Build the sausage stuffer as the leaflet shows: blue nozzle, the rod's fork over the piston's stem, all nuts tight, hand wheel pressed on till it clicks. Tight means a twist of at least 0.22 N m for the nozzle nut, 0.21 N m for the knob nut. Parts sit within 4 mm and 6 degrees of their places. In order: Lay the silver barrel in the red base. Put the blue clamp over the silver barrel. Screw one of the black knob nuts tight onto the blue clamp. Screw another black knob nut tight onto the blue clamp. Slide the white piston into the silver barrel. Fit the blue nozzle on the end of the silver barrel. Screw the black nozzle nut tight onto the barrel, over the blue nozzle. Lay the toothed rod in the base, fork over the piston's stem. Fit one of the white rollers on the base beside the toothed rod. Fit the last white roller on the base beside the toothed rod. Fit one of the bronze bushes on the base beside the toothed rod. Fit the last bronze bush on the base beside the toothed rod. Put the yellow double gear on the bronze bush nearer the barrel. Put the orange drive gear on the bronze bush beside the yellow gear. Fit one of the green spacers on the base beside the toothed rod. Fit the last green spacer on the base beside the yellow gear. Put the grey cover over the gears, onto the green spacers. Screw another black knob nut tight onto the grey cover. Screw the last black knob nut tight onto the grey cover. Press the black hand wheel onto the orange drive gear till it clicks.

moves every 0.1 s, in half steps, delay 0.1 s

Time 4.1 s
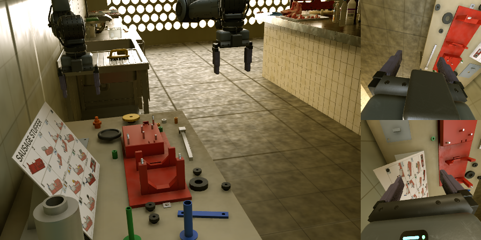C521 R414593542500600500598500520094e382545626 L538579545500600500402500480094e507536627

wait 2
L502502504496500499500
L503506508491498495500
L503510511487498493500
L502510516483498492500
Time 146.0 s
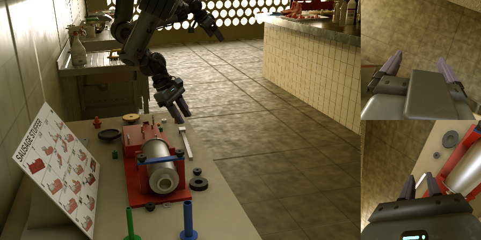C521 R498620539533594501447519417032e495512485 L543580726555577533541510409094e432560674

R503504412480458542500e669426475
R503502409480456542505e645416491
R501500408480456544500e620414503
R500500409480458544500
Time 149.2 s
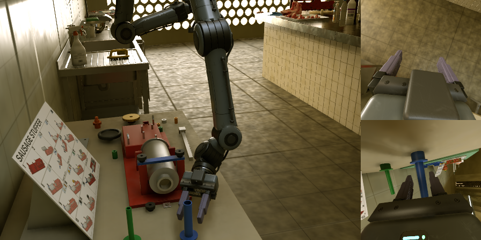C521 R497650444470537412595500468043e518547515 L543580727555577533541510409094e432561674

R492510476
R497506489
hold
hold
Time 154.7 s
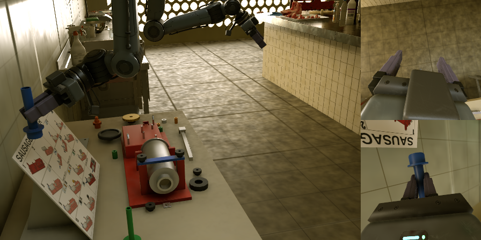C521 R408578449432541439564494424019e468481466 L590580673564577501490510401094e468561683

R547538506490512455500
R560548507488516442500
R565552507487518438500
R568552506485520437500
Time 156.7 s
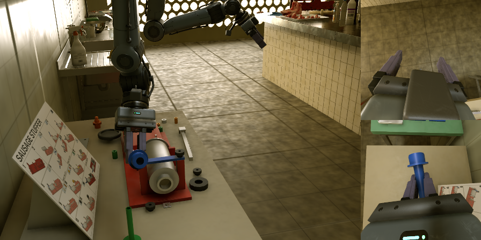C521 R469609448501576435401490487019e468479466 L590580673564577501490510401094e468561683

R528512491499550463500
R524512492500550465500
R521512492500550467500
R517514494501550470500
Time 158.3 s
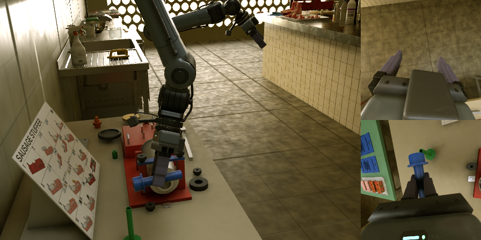C521 R479625447475590463485534593019e470491467 L590580673564577501490510401094e468561683

R503520508510536493500
R502518507508536491500
R502520510507536490500
R503520508507536490500
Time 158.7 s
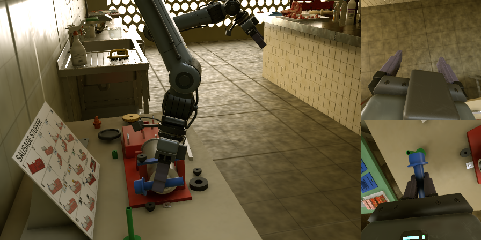C521 R480629449473593476514528595019e470494467 L590580673564577501490510401094e468561683

R503518508507536493500
R503518508507534493500
R503520511508530494500
R502518513511528497500
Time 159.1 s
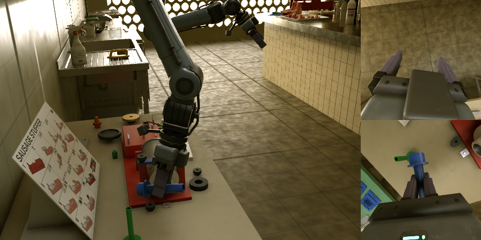C521 R480633451473595487536522591019e470498468 L590580673564577501490510401094e468561683

R503518514514526497500
R505518513514526497500
R503516514516524498500
R505516515517522499500
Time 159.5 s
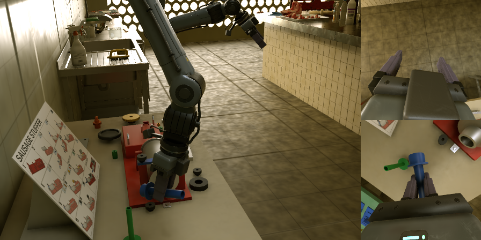C521 R481637454474596505556510583019e471503469 L590580673564577501490510401094e468561683

R506514517518520501500
R505514518518520501500
R505514515517522502500
R505514515516524501500
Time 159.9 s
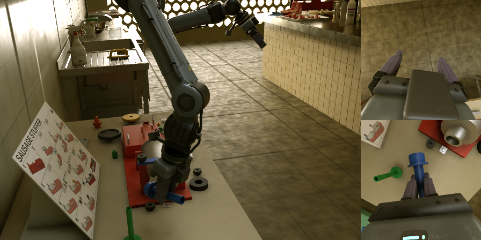C521 R482640457475595521567502574019e472510472 L590580673564577501490510401094e468561683

R506514517514524500500
R503514514510526501500
R506514514509528503500
R507516513507528501500
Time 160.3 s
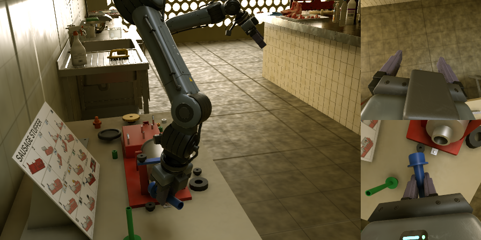C521 R483643461480592533581496559019e475518476 L590580673564577501490510401094e468561683

R505516513504528501500
R506514511501526501500
R503508506501516501500
R501502501500506500500
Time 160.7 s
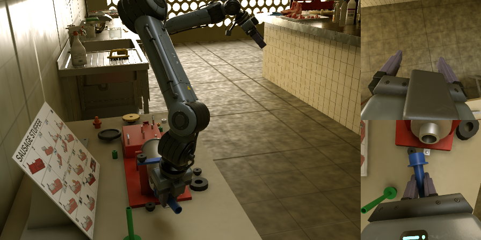C521 R484646463486591539590496543019e476522478 L590580673564577501490510401094e468561683

hold
hold
hold
hold
R502508504499514501500
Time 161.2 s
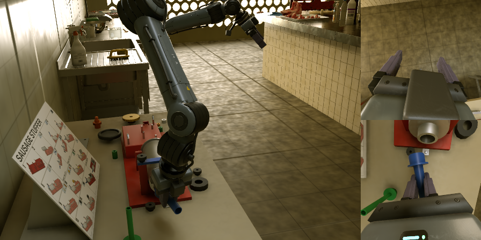C521 R484646463486591538590496543019e475522478 L590580673564577501490510401094e468561683

R505514510497526503500
R505516518494530503500e477496498
R504514523493528504500e467488494
R499510527494520503500e467488494
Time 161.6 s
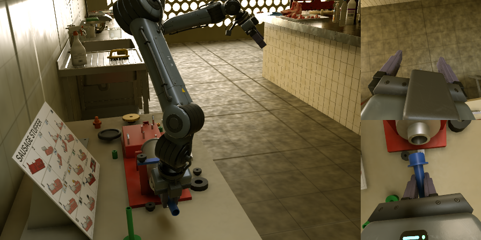C521 R485649467491592537597500524019e471522478 L590580673564577501490510401094e468561683

R497504530497510500500
R498500520
hold
hold
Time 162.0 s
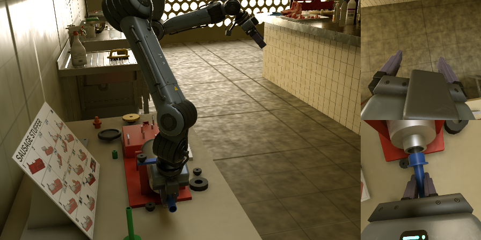C521 R485650471493593536598500519019e467520477 L590580673564577501490510401094e468561683

R500500500
R499500501503500500500
R499504504509500503500
R497508509516500504500
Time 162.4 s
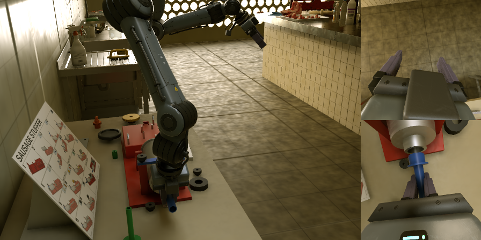C521 R484650471492591541598500519019e468522478 L590580673564577501490510401094e468561683

R498510511519500504500
R499508510519500504500
R503504508511500502500
R505500510
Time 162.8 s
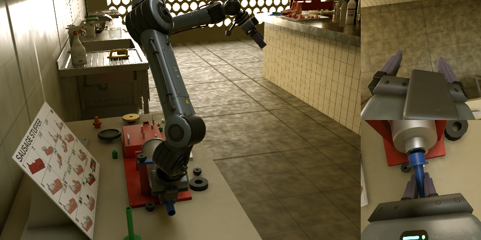C521 R485652474490586550598500519019e481532485 L590580673564577501490510401094e468561684

R496500507
R496502504
R499506504
R496504507497500500500
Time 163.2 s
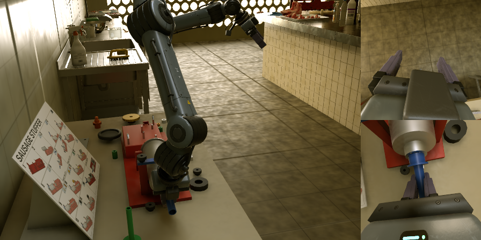C521 R484652474490586550598500519019e480531485 L590580673564577501490510401094e468561683

R496500507493500499500
R497498506489500498500e437474479
R499496504486500498500
R500496503484500496500
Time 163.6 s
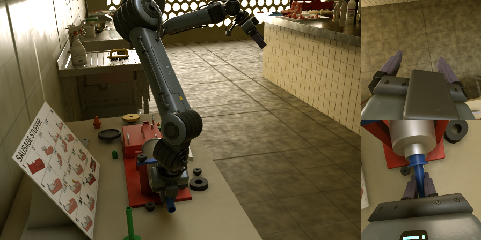C521 R484651475491589544598500519019e468526481 L590580673564577501490510401094e468561683

R500494503486500498500
R500496506489500498500
R500498508
R499498510
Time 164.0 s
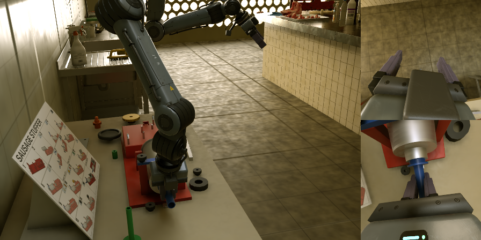C521 R484650477493593537598500519019e461521478 L590580673564577501490510401094e468561683

R499500510
hold
R500500503
hold
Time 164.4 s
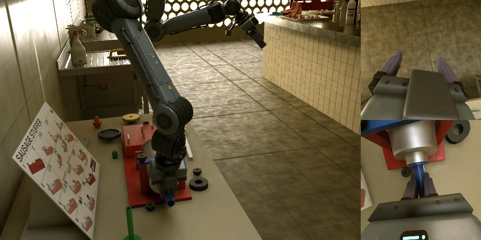C521 R483650478493593537598500519019e461520478 L590580673564577501490510401094e468561683

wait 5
R501500499500500500510
hold
hold
R501500501
hold
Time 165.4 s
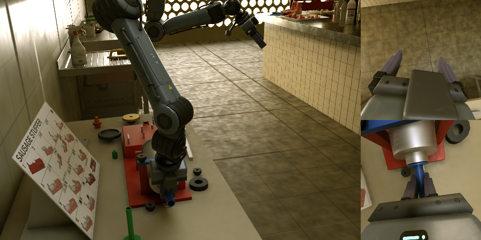C521 R484650478493593537598500519029e461520478 L590580673564577501490510401094e468561683

hold
hold
hold
R500498500
R501488496
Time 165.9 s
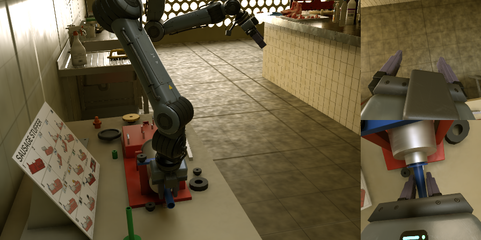C521 R484650478493593537598500519029e461520478 L590580673564577501490510401094e468561683

R501476490
R504462484
R505450483
R502452489
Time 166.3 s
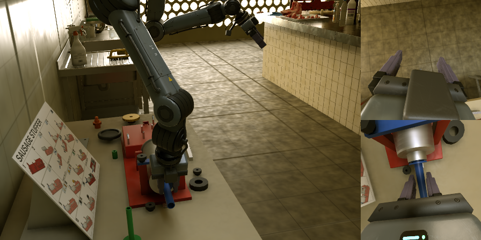C521 R485641475493593536598500519029e459513474 L590580673564577501490510401094e468561683

R501462496
R499478501
hold
hold
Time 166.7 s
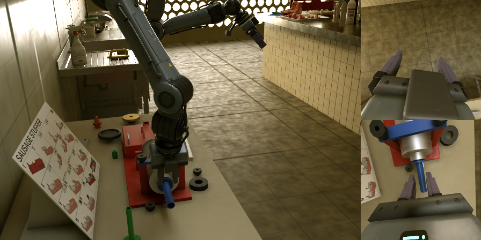C521 R484637474493593536598500519029e459506472 L590580673564577501490510401094e468561683

hold
B500501504
B500503514
B500505527
B500508541
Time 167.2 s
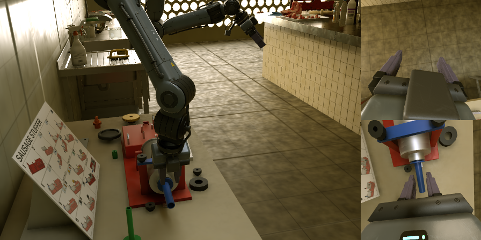C521 R490637476491593536597500523029e465507473 L587580679564577504494510401094e465561685

B499510553
B499512562
B499514568
B499514571
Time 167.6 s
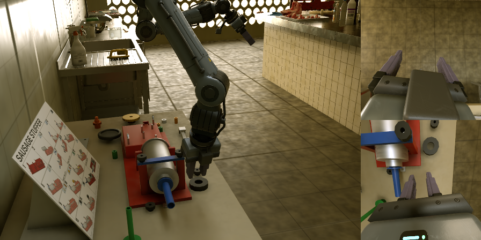C521 R511637486486593534592500538029e490507480 L575580702563577514510510401094e451561688

B499514571
B499513568
B500512561
R500500500 B500510552
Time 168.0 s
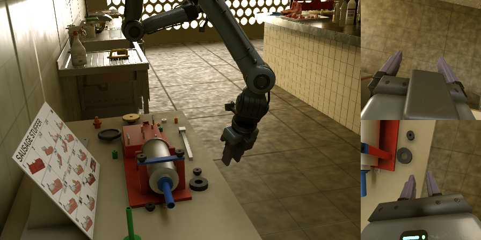C521 R539637507478593530581500559029e517507494 L551580732558577528533510406094e436561689

B500508541
B499505528
B500502513
hold
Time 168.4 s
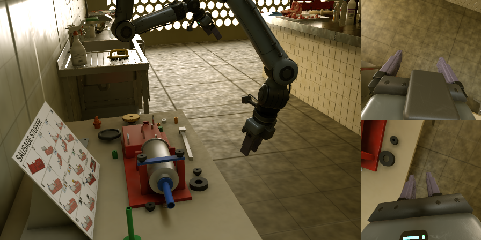C521 R548637516475593528575500566029e528507501 L540580741555577533541510409094e429561688

hold
hold
hold
hold
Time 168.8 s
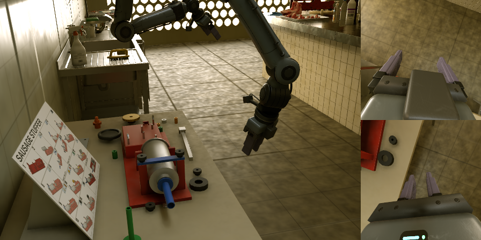C521 R548637516475593528575500566029e528507501 L540580741555577533541510409094e430561688

R490504502500488506503
R479510505499474513510
R469514509501462520500
R461518510501452525516
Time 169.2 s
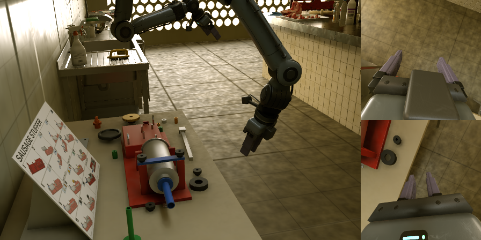C521 R544639517463590523562506578029e531513505 L540580741555577533541510409094e429561689

R461518510499446527500
R461518510499444527510
R459516508498444528500
R459516508499444530506
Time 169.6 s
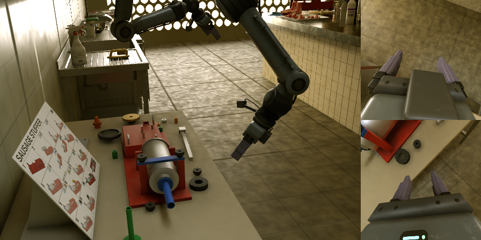C521 R537642519443582506529514595052e538526517 L540580741555577533541510409094e429561689

R462516508501444528500
R463518507499444527507
R463518504498444528500
R465516505498444528506e521544583
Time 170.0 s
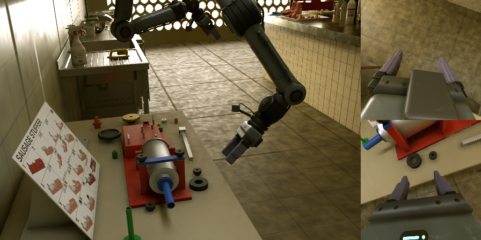C521 R529646520430568478485515598065e543537533 L540580741555577533541510409094e429561689

R466516507499444527500e520538584
R469516504499444527507e504542586
R468518502499444527500
R466520501498448526500
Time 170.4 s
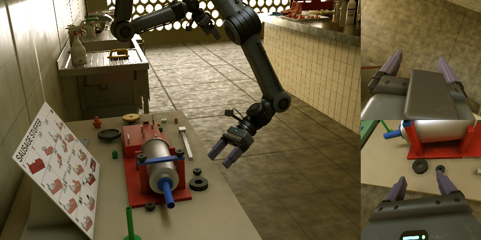C521 R522649521433553449444508582078e544546551 L540580741555577533541510409094e429561689

R472520495499462518500
R477516489499478510500
R487508488499490504500
R496504496
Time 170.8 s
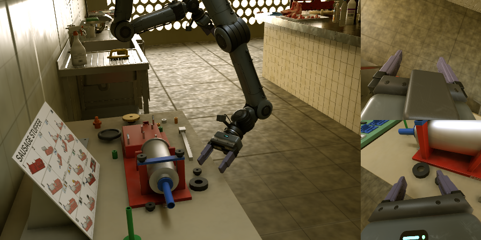C521 R516653520441545433425500566078e538552561 L540580741555577533541510409094e429561688

hold
hold
hold
hold
R499500499
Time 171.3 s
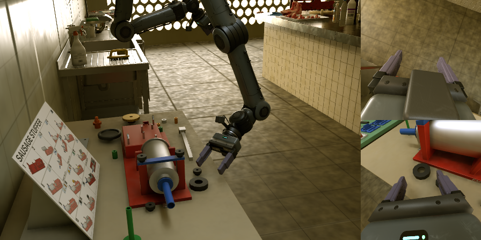C521 R516653520442545433424500566078e538552561 L540580741555577533541510409094e429561688

R496500499
hold
hold
hold
R488510483
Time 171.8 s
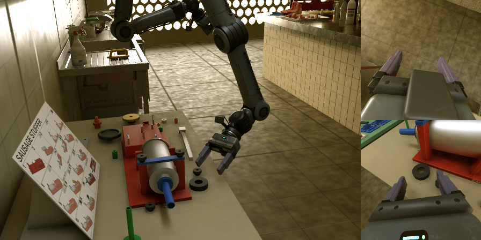C521 R515653520442545433424500566078e538552561 L540580741555577533541510409094e429561688

R474522470
R471522470
R487522482503500497500
R487518482501500499500
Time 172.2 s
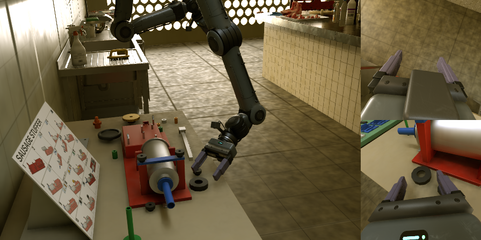C521 R511657514441545433425500566078e532556566 L540580741555577533541510409094e429561688

R478512477e486506503
R475512477e489500495
R474506475e491498486
R484506485e497500486
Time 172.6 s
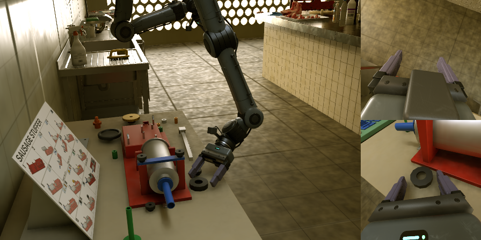C521 R506660509441545433425500566078e529557565 L540580741555577533541510409094e430561688

R500504497500500500500e500500494
hold
R501502501500500500467
hold
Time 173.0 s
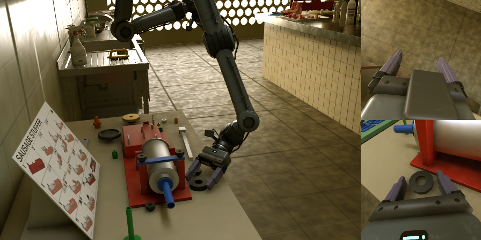C521 R506661509441545433425500566078e529557564 L540580741555577533541510409094e429561688

R501500501
hold
hold
hold
